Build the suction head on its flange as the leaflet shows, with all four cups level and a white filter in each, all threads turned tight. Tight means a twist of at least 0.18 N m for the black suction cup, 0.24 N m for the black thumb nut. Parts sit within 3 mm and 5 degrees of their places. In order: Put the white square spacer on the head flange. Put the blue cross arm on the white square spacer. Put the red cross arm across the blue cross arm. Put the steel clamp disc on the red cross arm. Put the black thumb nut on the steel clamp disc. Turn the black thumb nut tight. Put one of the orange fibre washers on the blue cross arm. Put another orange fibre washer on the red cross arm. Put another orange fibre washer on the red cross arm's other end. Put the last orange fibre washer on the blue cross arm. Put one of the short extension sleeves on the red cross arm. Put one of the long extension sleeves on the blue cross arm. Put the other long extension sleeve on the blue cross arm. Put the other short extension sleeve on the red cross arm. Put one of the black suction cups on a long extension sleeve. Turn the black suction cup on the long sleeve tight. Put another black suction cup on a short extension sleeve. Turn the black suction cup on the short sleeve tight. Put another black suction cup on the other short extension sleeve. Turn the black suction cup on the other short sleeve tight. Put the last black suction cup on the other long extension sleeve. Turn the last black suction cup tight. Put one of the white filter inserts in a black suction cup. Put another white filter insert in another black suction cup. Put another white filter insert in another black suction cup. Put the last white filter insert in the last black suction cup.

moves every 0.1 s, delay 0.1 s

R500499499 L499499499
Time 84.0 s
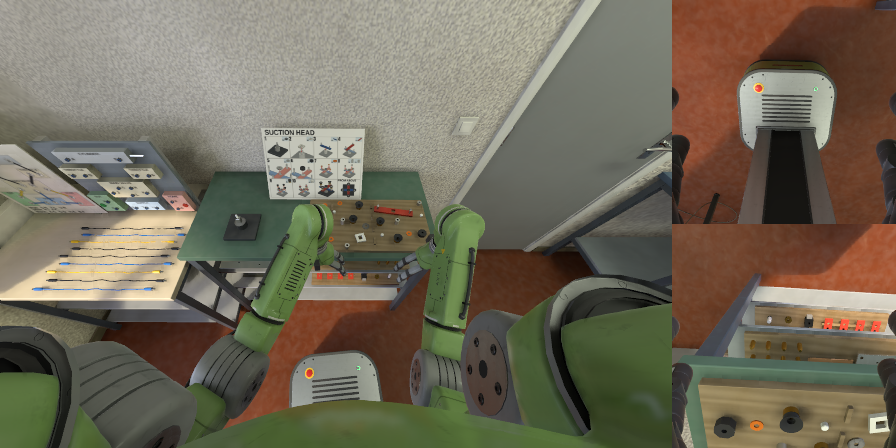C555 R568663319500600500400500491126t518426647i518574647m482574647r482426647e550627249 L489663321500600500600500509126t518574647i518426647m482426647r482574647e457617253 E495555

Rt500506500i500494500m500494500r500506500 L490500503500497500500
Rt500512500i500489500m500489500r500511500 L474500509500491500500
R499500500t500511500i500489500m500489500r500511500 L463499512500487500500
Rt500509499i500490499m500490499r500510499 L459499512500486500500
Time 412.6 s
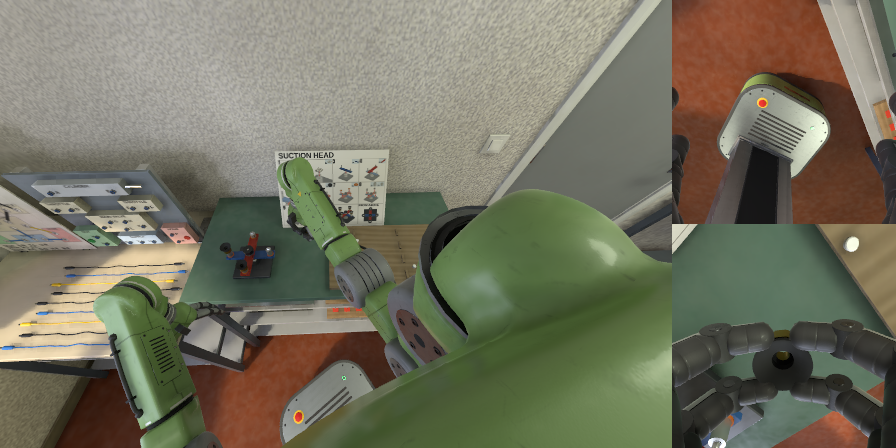C552 R474657365501600499582499443008t518487630i518511630m482511630r482488630e515608301 L405669287500600500544500590126t518574647i518426647m482426647r482574647e447625225 E465552

R446492503500475502500
R447493503500475501500
R446494503501474501500
R447495504501475501500
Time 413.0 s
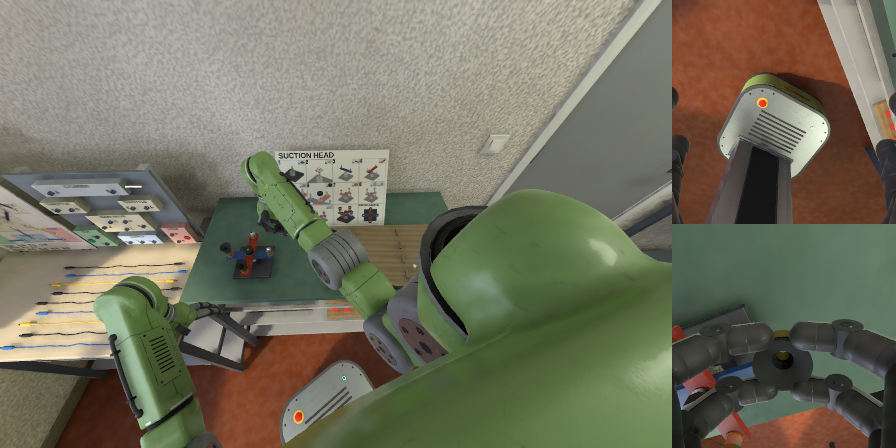C552 R451654366501600499597499476008t518487630i518511630m482511630r482488630e501602309 L405669287500600500544500590126t518574647i518426647m482426647r482574647e447625225 E465552

R450497503501476502500
R457500503501479502500
R471505502501486502500
R485508501501493502500
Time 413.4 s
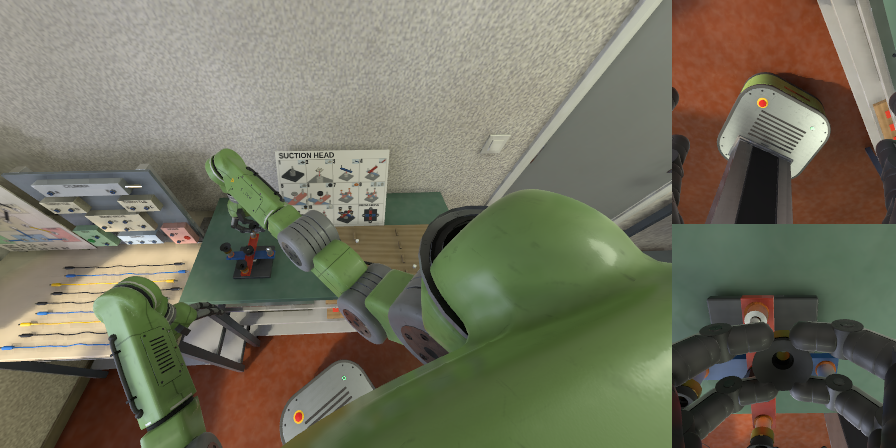C552 R431654367501600500600499510008t518487630i518511630m482511630r482488630e487594315 L405669287500600500544500590126t518574647i518426647m482426647r482574647e448625224 E465552

R496506501
R501501501500499501500
R502499501
hold
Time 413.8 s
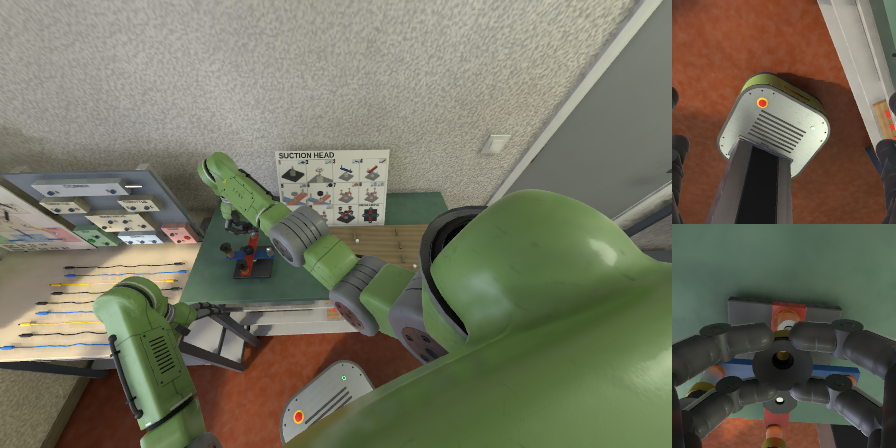C552 R426656367500600500599500517008t518487630i518511630m482511630r482488630e484593316 L405669287500600500544500590126t518574647i518426647m482426647r482574647e447625224 E465552

hold
hold
hold
R502499499
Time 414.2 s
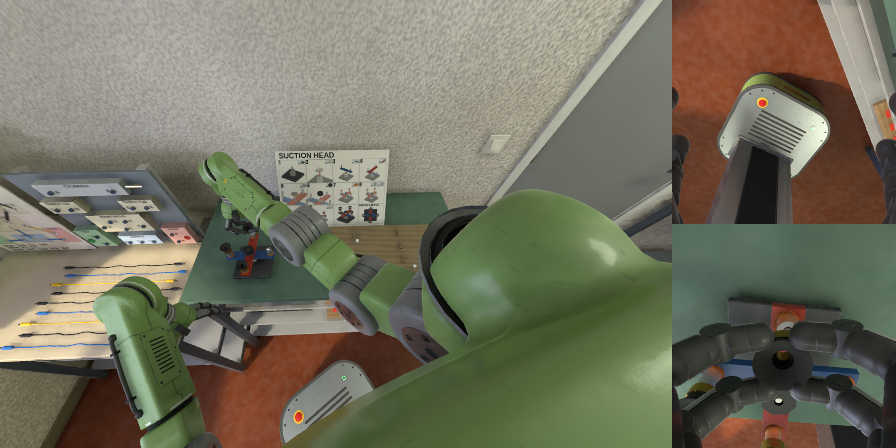C552 R427656368500600500599500517008t518487630i518511630m482511630r482488630e484593316 L405669287500600500544500590126t518574647i518426647m482426647r482574647e447625225 E465552

R503499499
hold
hold
Rt500504498m500495499
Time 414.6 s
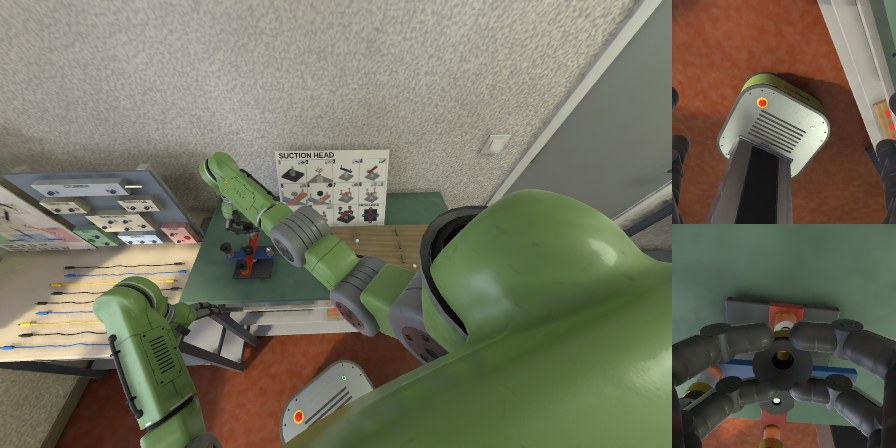C552 R427656368500600500599500517008t518487630i518511630m482511630r482488630e485594316 L405669287500600500544500590126t518574647i518426647m482426647r482574647e447625225 E465552

hold
R501500500
R502503500
R502506499
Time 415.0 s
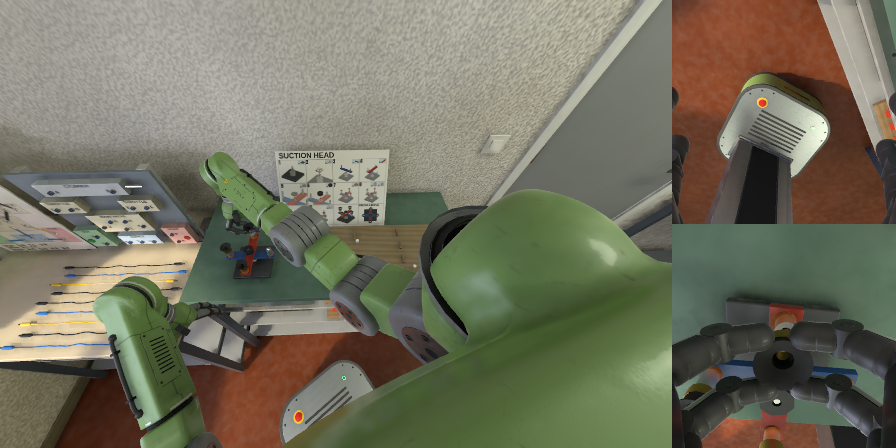C552 R427657368500600500599500517008t518488630i518511630m482511631r482489630e485594316 L405669287500600500544500590126t518574647i518426647m482426647r482574647e447625225 E465552

R502507499
R501506499
R501505499
R501503499
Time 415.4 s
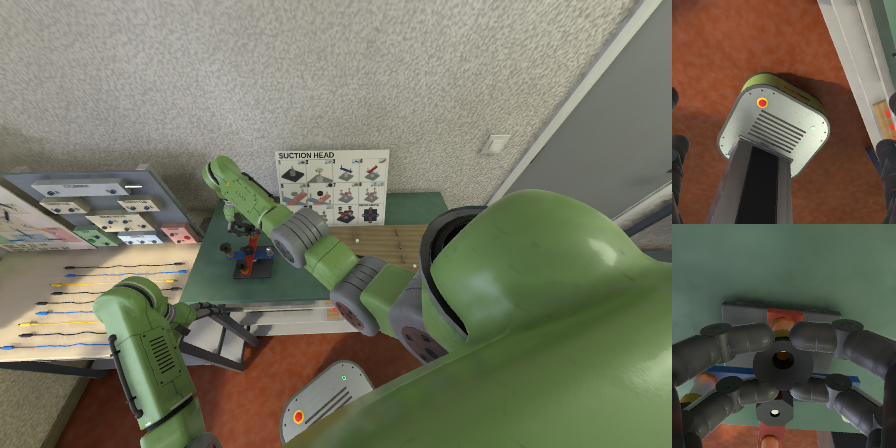C552 R427660368500600500599500517008t518488630i518511630m482510631r482489630e485595316 L405669287500600500544500590126t518574647i518426647m482426647r482574647e447625225 E465552

Ri500493497m500494497
hold
hold
R501499499500511500500t500505498i500491496m500492496r500509496
R501499499500524500500m500491495r500510495
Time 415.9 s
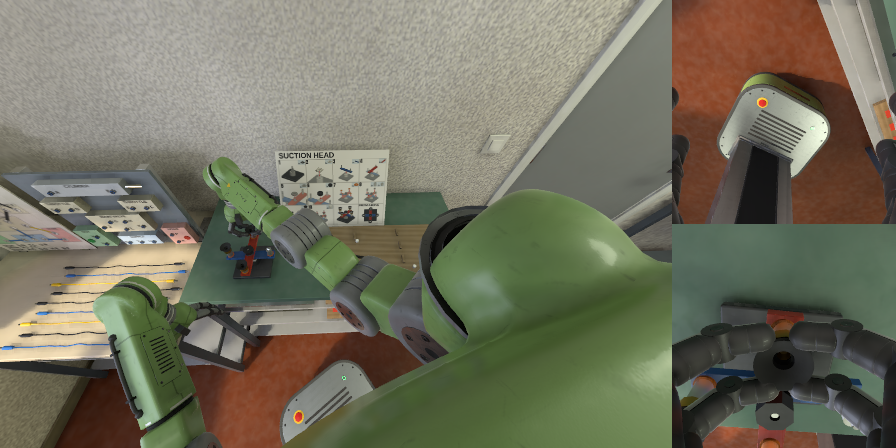C552 R427660368500600500599500515007t518488630i518511630m482510631r482489630e485596316 L405669287500600500544500590126t518574647i518426647m482426647r482574647e447625225 E465552

R500499499500540500500i500490495
R500499499500551500500t500505497m500491495
R500499499500556500500
R500499499500558500500
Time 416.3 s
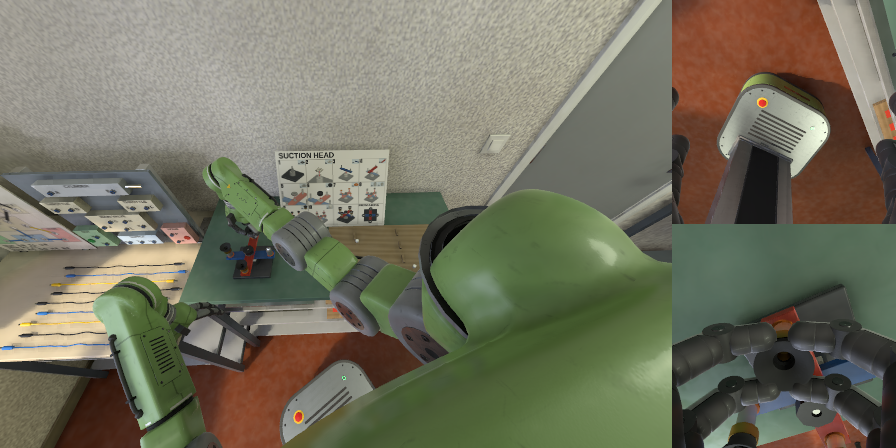C552 R427661368500600500590500457005t518489630i518510630m482510630r482490630e485598316 L405669287500600500544500590126t518574647i518426647m482426647r482574647e447625225 E465552

R500499499500558500500
R500499499500558500500
R500498499500558500500
R500498499500558500500
